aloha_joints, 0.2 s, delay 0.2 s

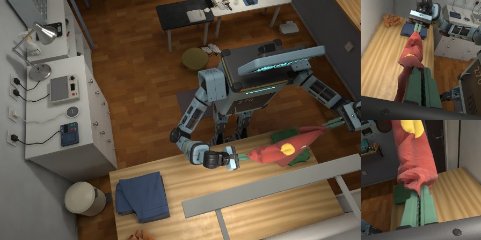R joints 49 44 -14 108 114 -77 -40, 429 -183 1221, 9 95 -30, 100 -9 1, 2. L joints 95 27 -25 84 113 -103 -20, 425 133 1425, -5 -85 -53, -100 5 2, 2. Torso joints 516. Base. Camera 705 -596 2414, -42 10 -90, 24 97 -1
[1.651, 0.475, -0.430, 1.467, 1.978, -1.790, -0.350, 0.02, 0.850, 0.765, -0.236, 1.885, 1.997, -1.348, -0.696, 0.02, 0.516, 0.000, 0.000, 0.000]

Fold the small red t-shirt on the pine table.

[1.607, 0.603, -0.499, 1.532, 1.971, -1.748, -0.371, 0.00, 1.153, 0.789, -0.363, 1.783, 1.965, -1.552, -0.568, 0.00, 0.516, 0.000, 0.000, 0.000]
